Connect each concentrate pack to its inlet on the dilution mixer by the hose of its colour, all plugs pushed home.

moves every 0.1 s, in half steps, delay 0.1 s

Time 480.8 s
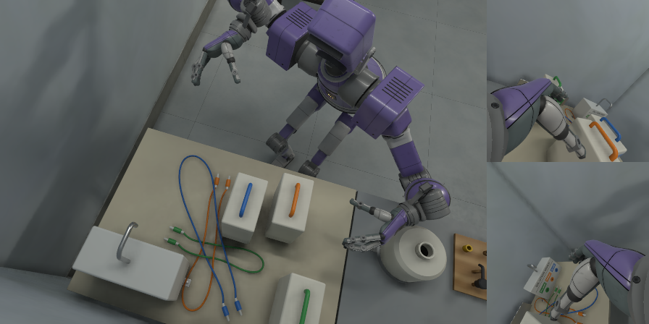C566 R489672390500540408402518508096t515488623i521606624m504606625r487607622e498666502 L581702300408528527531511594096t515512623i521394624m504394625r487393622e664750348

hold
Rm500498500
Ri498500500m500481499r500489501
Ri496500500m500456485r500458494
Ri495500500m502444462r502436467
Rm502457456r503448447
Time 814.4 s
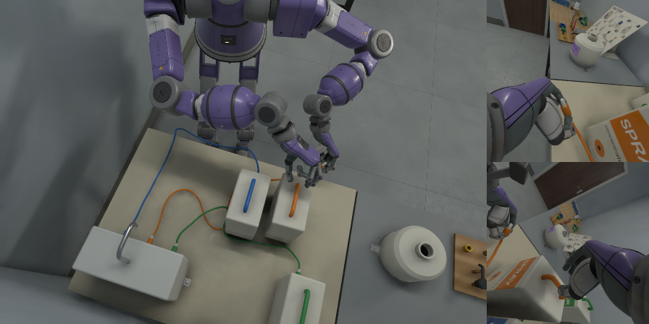C566 R547697327495584446596488474031t515524625i524570625m506570625r490541566e459680380 L572741352464569437407471521003t518467606i519442608m506455563r490457556e613696442

L466542513519498482500
L464542512517498481500
L465540510516498483500
L469536509516500485500t504483492
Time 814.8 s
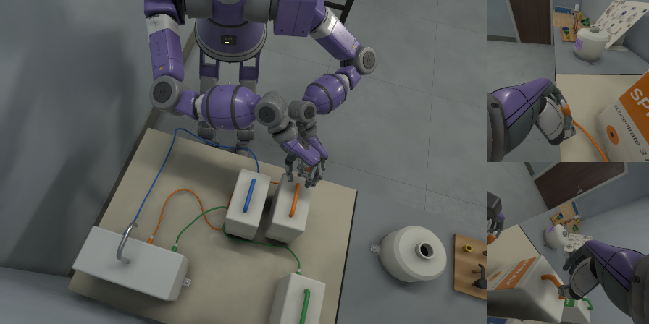C566 R547697327495584446596489474031t515524625i524570625m506570625r490541566e459680380 L566750355475580446403481516003t518467607i519443608m506455563r490457556e604708437

L478528507513500489500
L485518505508500492500
L491510502
hold
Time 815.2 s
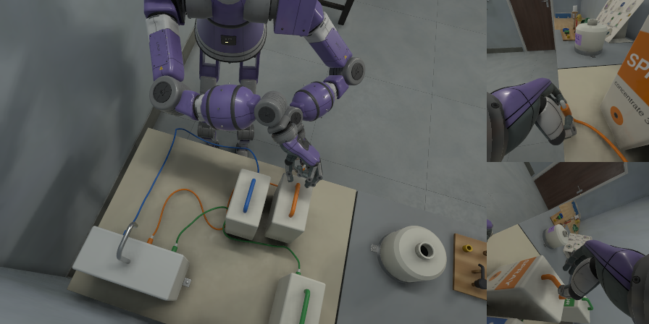C566 R547697327495584446596489474031t515524625i524570625m506570625r490541566e459680380 L562755356482586452402487515003t519467607i519443607m506455563r490457556e599712434

hold
hold
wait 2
L502500498500504498500
L505500495500510498500
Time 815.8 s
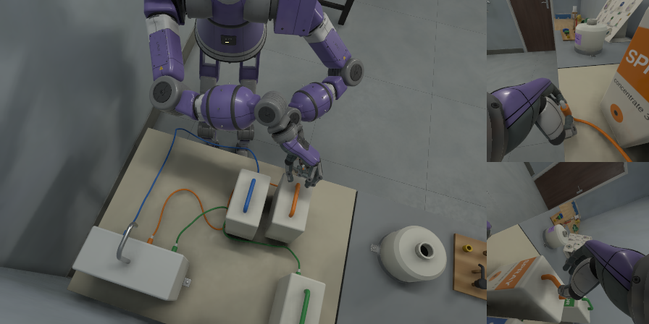C566 R547697327495584446596488474031t515524625i524570625m506570625r490541566e459680380 L562755356481586452402488516003t519467607i519443607m506455563r490457556e600712434

L508500492500516498500
L511500486501524496500e529468500
L514500483501532496500
L519500482501536496500
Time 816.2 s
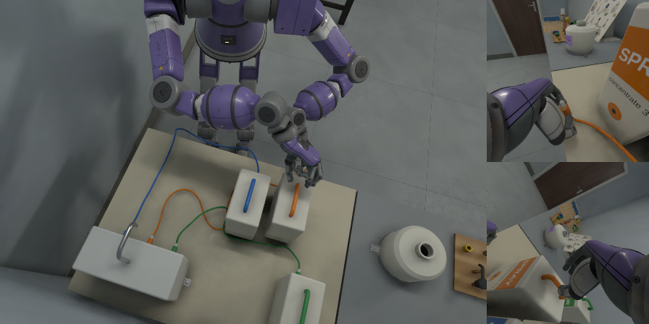C566 R547697327495584446596488474031t515524625i524570625m506570625r490541566e459680380 L563756354476587456406490532003t519467607i519443607m506455563r490457556e605706435

L519500482501538494500
L517500479501538494500
L517500479501538494500
L519498480501540496500
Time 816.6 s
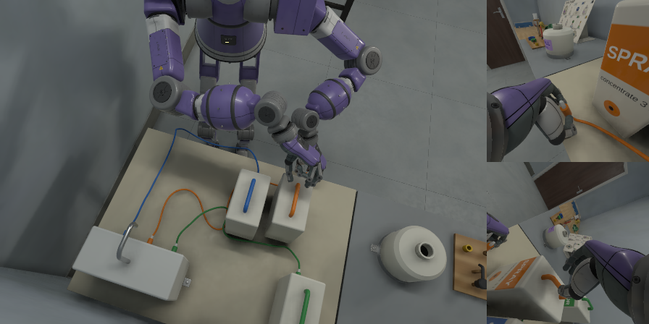C566 R547697327495584446596488474031t515524625i524570625m506570625r490541566e459680380 L567756350468588465418493556003t519467607i519443607m506455563r490457556e611698436

L519498480501540496500
L519498480501538494500
L517500479501538494500
L517500481501538494500
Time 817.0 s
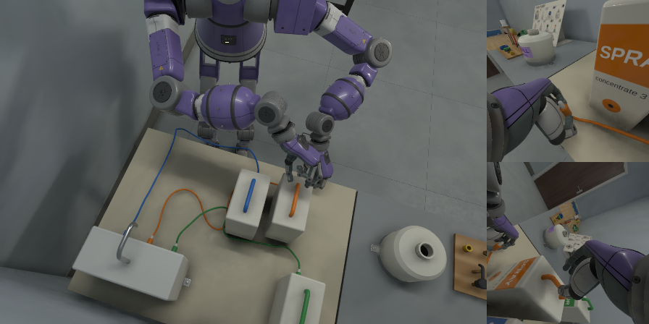C566 R547697327495584446596488474031t515524625i524570625m506570625r490541566e459680380 L570756346463590476436495577003t520467607i519443607m506455563r490457556e615690436

L519500482499538494500
L518502484499540494500t500482491
L514502483499540494500
L514502483499538494500
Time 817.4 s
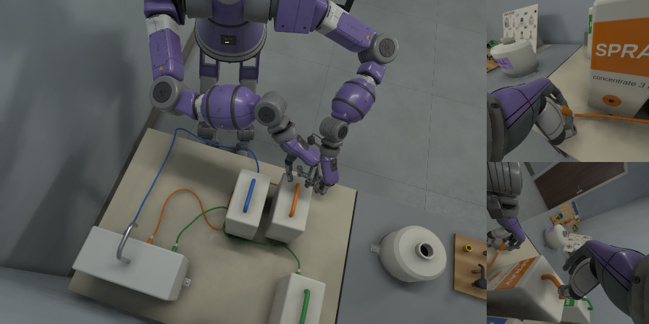C566 R547697327495584446596488474031t515524625i524570625m506570625r490541566e459680380 L573756343461591486461497592003t519467607i519443607m506455563r490457556e616685434

L514502483499538494500
L516502483499538494500
L518502484499538494500
L518502486499538494500
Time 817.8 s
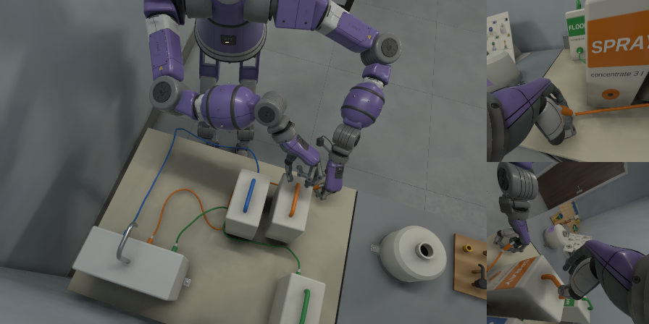C566 R547697327495584446596488474031t515524625i524570625m506570625r490541566e459680380 L576756340463593496487499599000t519461604i520450603m506455563r490457556e616682430

L512502484499540494500t501486491i502510495
L507502485497540493500t501486492i502511495
L504502491499534496500t499501503i499500504m500501512r500502510
L503500497498518498500t499499502
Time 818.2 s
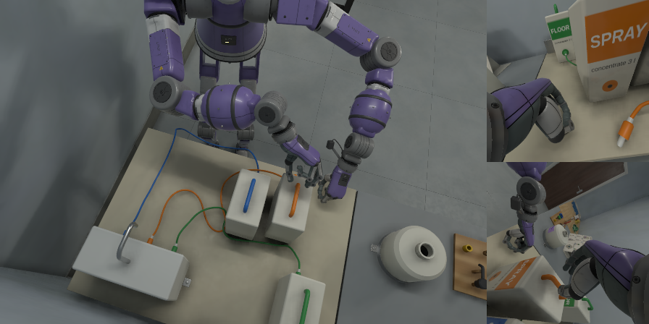C566 R547697327495584446596488474031t515524625i524570625m506570625r490541566e459680380 L578757338466594505513500599000t518460605i520450605m506456565r490458558e615684426

Lt499497501
Lt501493496i501505497m500499502r500500502
L500500500t501494497i501505497m500500497r500500497
Lt501498498i501503498r500500497
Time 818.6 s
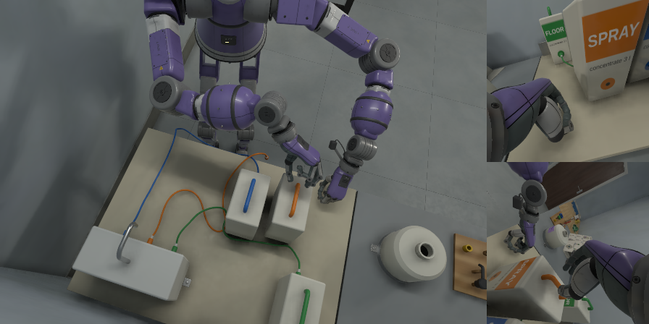C566 R547697327495584446596488474031t515524625i524570625m506570625r490541566e459680380 L578757337467594505515500599000t517459606i519449607m506456573r490459565e615684426

Lm500500497r500500497
Li500502499m500500497r500500497
Lm500500497
Lm500500498r500499498
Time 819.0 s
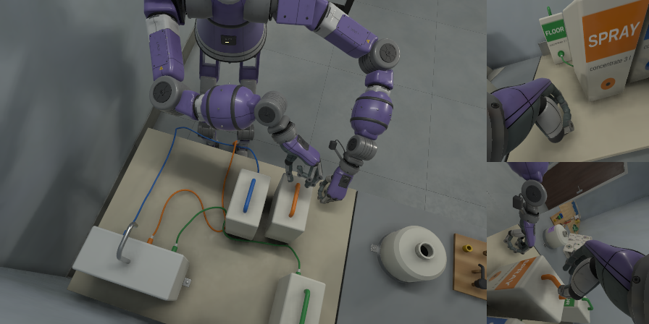C566 R547697327495584446596488474031t515524625i524570625m506570625r490541566e459680380 L578757337467594505515500599000t518460606i519449607m506456569r490459561e614684426

hold
Lt500498498i500501499
hold
Lt500498499
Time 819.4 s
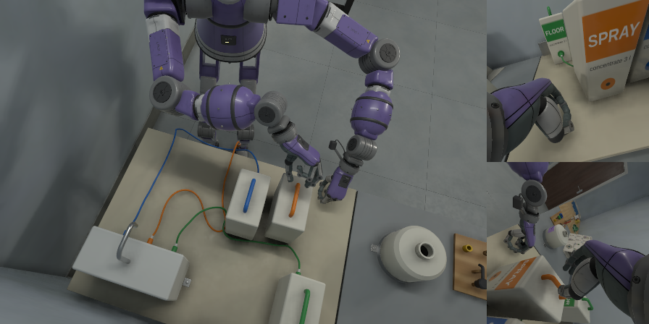C566 R547697327495584446596488474031t515524625i524570625m506570625r490541566e459680380 L578757337467594505515500599000t517460606i519449607m507456568r490458560e614684426

hold
hold
hold
hold
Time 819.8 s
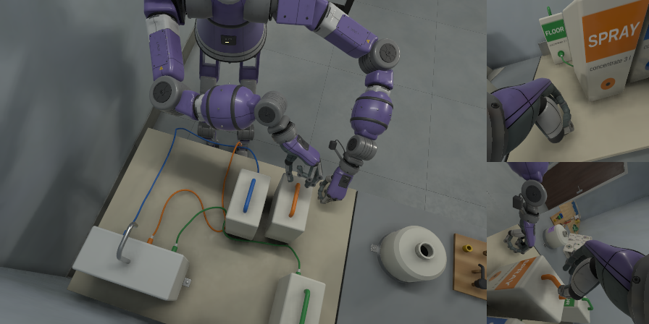C566 R547697327495584446596488474031t515524625i524570625m506570625r490541566e459680380 L578757337467594505515500599000t517461606i519449607m507456568r490458560e614684426

hold
hold
hold
hold
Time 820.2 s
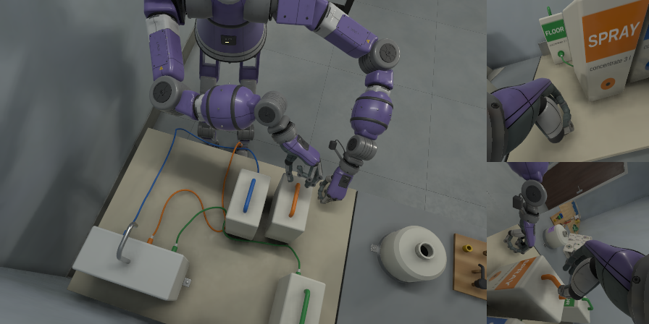C566 R547697327495584446596488474031t515524625i524570625m506570625r490541566e459680380 L578757337467594505515500599000t517461606i519449607m507456568r490458560e614684426

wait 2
L500490502500502500500t500500499i500499500r500500501
L497480503500504500500t500505500i499493501m500500502r500501503
L495468511500508498500t500511501i499486501m500500505r500501505
L492462519503514497500t500512501i498485501m500500505r500501505
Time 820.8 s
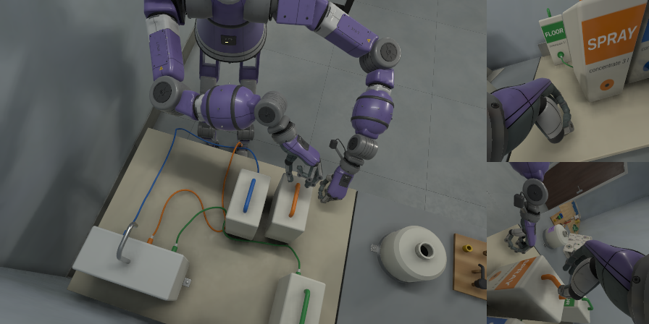C566 R547697327495584446596488474031t515524625i524570625m506570625r490541566e459680380 L578754338467594506517500598000t517463606i519445607m507456569r490459562e615682427

L489458528503522497500m500501503
L486458536503528495500i499496500m500500502
L484460543506534493500t500501500
L481464547506536493500i500501500
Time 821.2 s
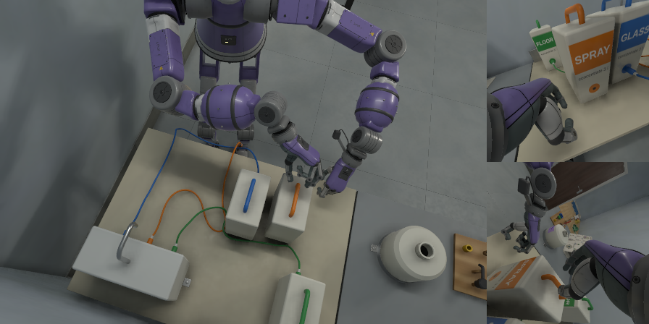C566 R547697327495584446596488474031t515524625i524570625m506570625r490541566e459680380 L576745345472595512533497594013t517473607i517433608m507457574r490460566e618677429

L481464547505536495500
L481464549506538493500t500499500
L481466547506536493500
L481466547506536493500
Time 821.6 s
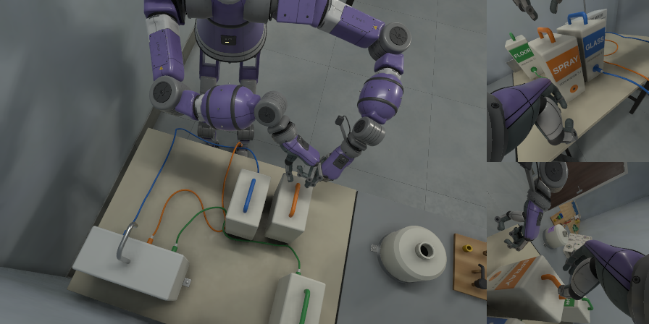C566 R547697327495584446596488474031t515524625i524570625m506570625r490541566e459680380 L572738355482596522557492582013t517473607i517433608m507457574r490460566e619672431

L482470541503532495500
L486476536503526495500
L490484526505518497500
L494488517502512498500
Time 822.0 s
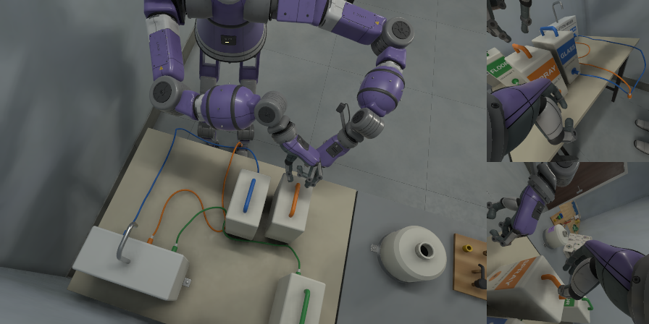C566 R547697327495584446596488474031t515524625i524570625m506570625r490541566e459680380 L569732364492596527572487568012t517472607i517433608m507457574r490460566e620670432

L496494507
L500498502500502500500
hold
hold
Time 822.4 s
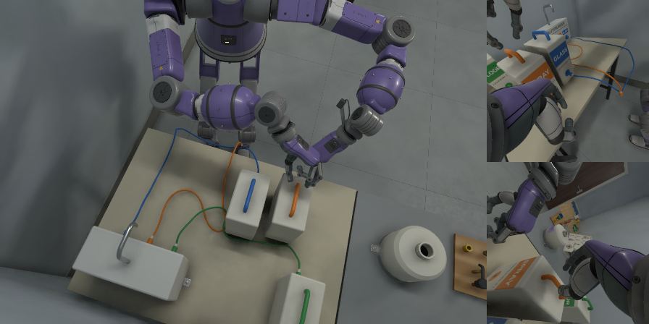C566 R547697327495584446596488474031t515524625i524570625m506570625r490541566e459680380 L569731365493596528575487565012t517472607i517433608m507457574r490460566e620670432

hold
B499503498
B498506495
B497509492
B497511490
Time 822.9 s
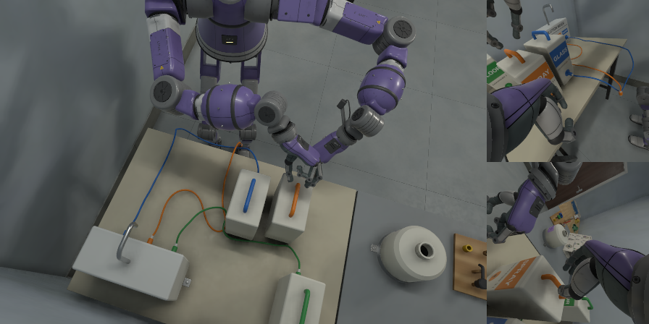C566 R548697327495584446596488473031t515524625i524570625m506570625r490541566e460680381 L569731365493596528576486564012t517472607i517433608m507457574r490460566e622670431

B496514488
B495517486
L500500500 B493521483
B493524481
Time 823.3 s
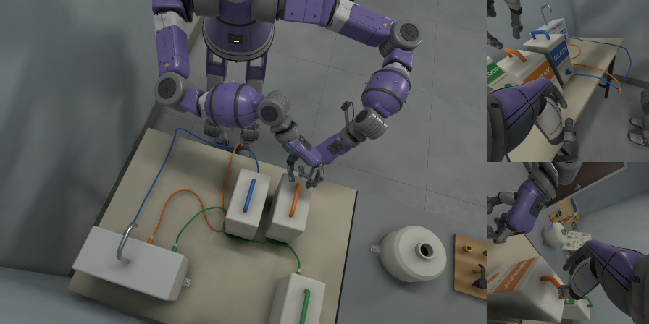C566 R548697327493584446594488469031t515524625i524570625m506570625r490541566e463680384 L572731364495596528578486561012t517472607i517433608m507457574r490460566e627670428

B493525479
B492527477
B491529475
B491531474
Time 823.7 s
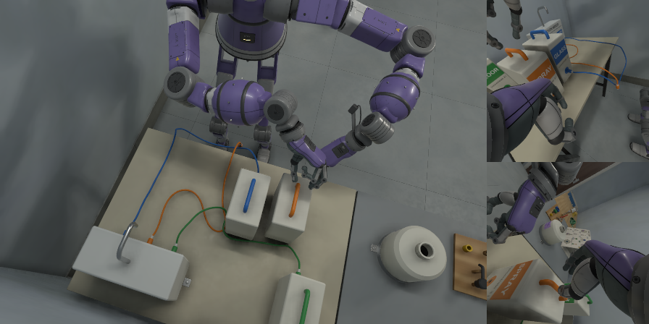C566 R551697326489584447592488463031t515524625i524570625m506570625r490541566e469680389 L576731362496596529582486556012t517472607i517433608m507457574r490460566e635670422

B490534472
B490536471
B489537469
B489538468
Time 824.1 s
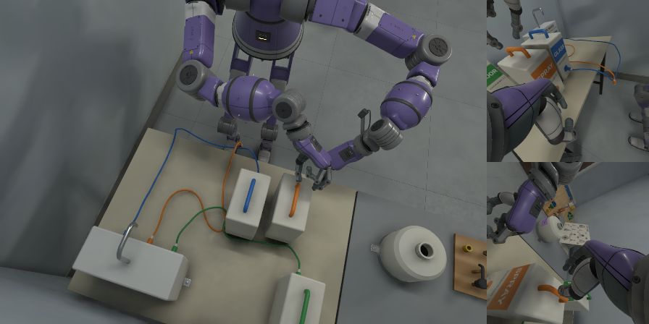C566 R553697326485584448589488455031t515524625i524570625m506570625r490541566e478680395 L582731359499596529586486548012t517472607i517433608m507457574r490460566e646670414

B489539467
B488541466
B488541466
B488542465
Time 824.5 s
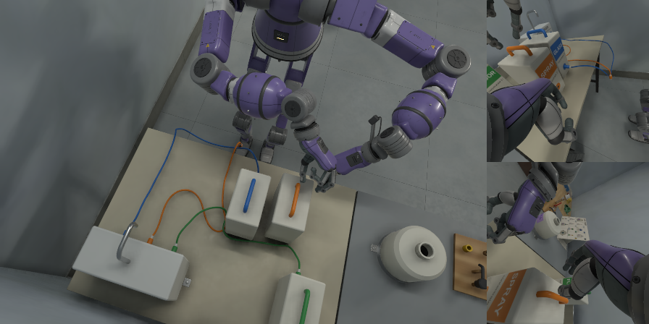C566 R556697325480584450584488447031t515524625i524570625m506570625r490541566e488680402 L588731355502596529591486540012t517472607i517433608m507457574r490460566e657670404

B488543464
B488541466
B488541466
B489541466
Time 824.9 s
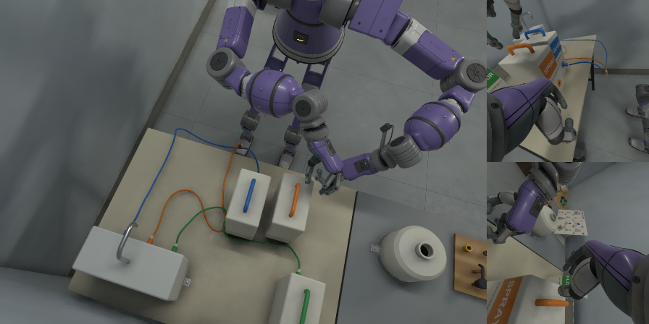C566 R559697323475584452578488438031t515524625i524570625m506570625r490541566e499680407 L594731350505596528594486531012t517472607i517433608m507457574r490460566e667670392

B489541465
B489540466
B489539468
B489538469
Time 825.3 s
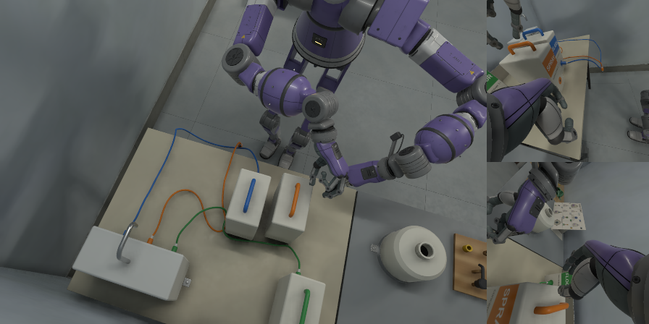C566 R562697322470584455571488431031t515524625i524570625m506570625r490541566e510680411 L598731345507596528597486521012t517472607i517433608m507457574r490460566e676670379

B489536470
B490534471
B490532473
B491531474
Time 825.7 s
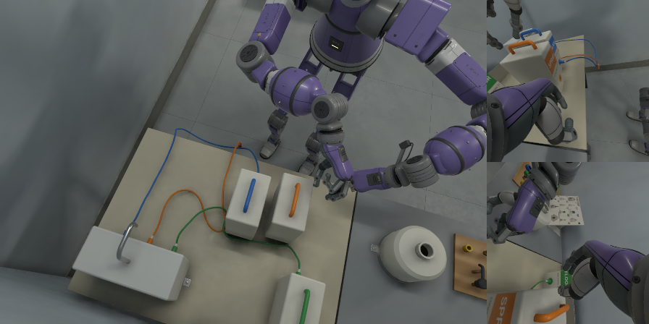C566 R564697320466584458565488425031t515524625i524570625m506570625r490541566e519680413 L603731340510596527598486513012t517472607i517433608m507457574r490460566e683670368

B492528476
B493526478
B493523481
B493521483
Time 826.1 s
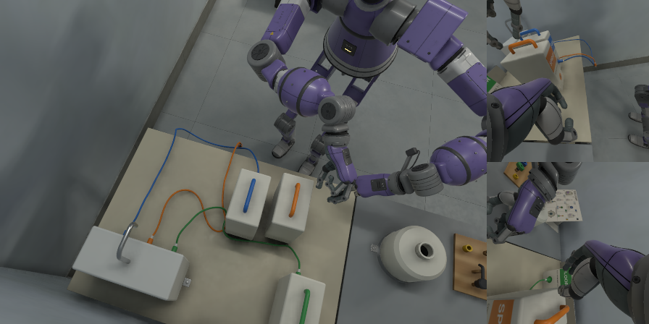C566 R565697319464584460560488421031t515524625i524570625m506570625r490541566e527680415 L605731336511596527599486507012t517472607i517433608m507457574r490460566e687670359

B494518485
B495515487
B497512490
B497509492
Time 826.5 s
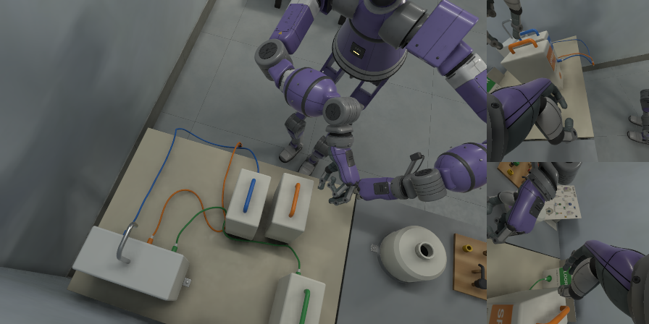C566 R566697318462584461557489419031t515524625i524570625m506570625r490541566e531680415 L607731334512596526599487503012t517472607i517433608m507457574r490460566e689670353

B498506495
hold
hold
hold
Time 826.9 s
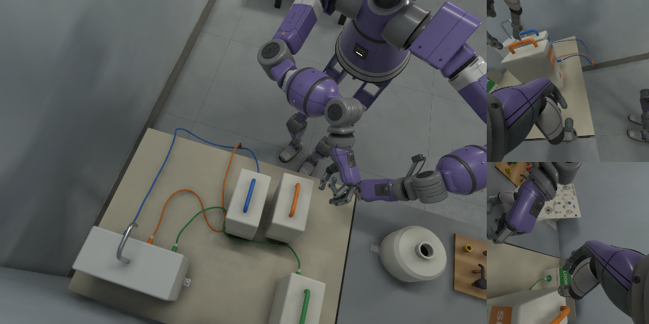C566 R566697318462584462557489418031t515524625i524570625m506570625r490541566e533680415 L607731334512596526599487502012t517472607i517433608m507457574r490460566e690670352

hold
Rt499495501i499506502m499495497
Rt499484502i497518502m499483485
Rt500472500i495528500m499476468
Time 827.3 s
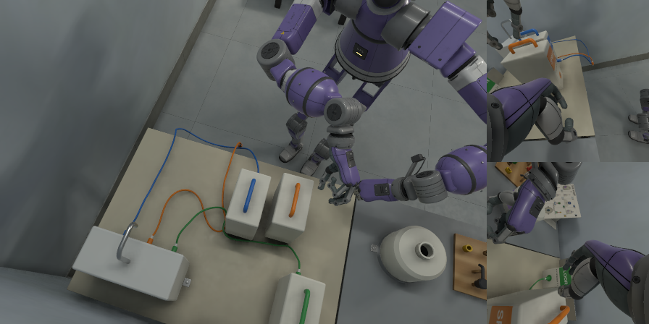C566 R566697318462584462557488418036t515519626i523577627m506564621r490541566e533680415 L607731334513596526599487502012t517472607i517433608m507457574r490460566e690670352

Rt501470498i494528497m500480459
Rt501478497i494519496m501490466
Rm501498484
Rm501499493
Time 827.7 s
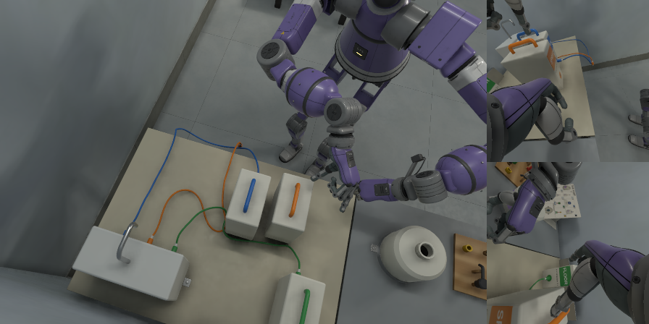C566 R566697318462584462557488418070t515489623i516605624m506544578r490541566e533680415 L607731334513596526599486502012t517472607i517433608m507457574r490460566e690670352

Rm500500496
hold
Lt501503504i500496506m499500505
Lt500514514i501483515m498494525
